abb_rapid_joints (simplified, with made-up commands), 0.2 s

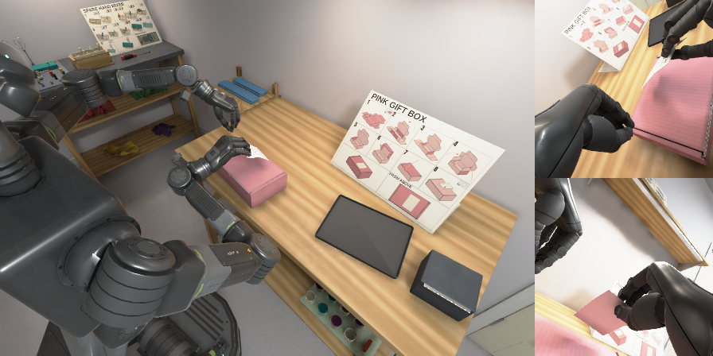R joints 45 11 -75 110 122 100 -109, 499 -27 991, 84 -27 -46, 44 -14 89, 0, tips 15 42 124, 21 53 125, 4 52 126, -12 48 120, -28 49 110. L joints 92 38 -89 80 109 -50 -25, 575 99 976, 1 -13 -99, -49 86 -12, 0, tips 15 -42 124, 22 -52 126, 4 -50 125, -12 -51 122, -27 -53 109. Torso joints 277. Base. Camera 12 -473 1530, 56 41 -72, 58 -81 0
T_ROB_R: MoveAbsJ [45.1,11.0,-75.0,110.1,122.5,100.1,-109.1], v10, fine, tool0;
T_ROB_R: g_MoveTo 0.0;
T_ROB_R: Set_thumb [15.2,41.9,123.7];
T_ROB_R: Set_index [21.4,53.0,124.5];
T_ROB_R: Set_middle [3.9,51.7,125.5];
T_ROB_R: Set_ring [-12.3,47.8,120.3];
T_ROB_R: Set_little [-27.7,49.4,109.7];
T_ROB_L: MoveAbsJ [92.4,38.2,-88.7,80.3,109.1,-50.4,-24.7], v10, fine, tool0;
T_ROB_L: g_MoveTo 0.0;
T_ROB_L: Set_thumb [14.7,-42.4,123.5];
T_ROB_L: Set_index [21.9,-51.7,125.6];
T_ROB_L: Set_middle [4.1,-49.6,124.9];
T_ROB_L: Set_ring [-12.3,-51.3,121.8];
T_ROB_L: Set_little [-27.4,-52.7,109.4];
Set_torso [276.8];
Set_base [0.0,0.0,0.0];

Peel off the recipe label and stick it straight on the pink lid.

T_ROB_R: MoveAbsJ [43.4,10.1,-75.7,106.7,120.4,100.7,-106.8], v100, fine, tool0;
T_ROB_R: Set_thumb [14.5,54.1,118.9];
T_ROB_R: Set_index [20.6,44.9,121.3];
T_ROB_R: Set_middle [4.6,46.5,123.5];
T_ROB_L: Set_thumb [14.8,-45.6,122.0];
T_ROB_L: Set_index [21.5,-49.0,124.7];
T_ROB_L: Set_middle [4.3,-48.9,124.5];
T_ROB_L: Set_ring [-12.3,-51.2,121.8];
T_ROB_L: Set_little [-27.5,-52.6,109.4];
Set_base [-0.1,0.0,0.0];
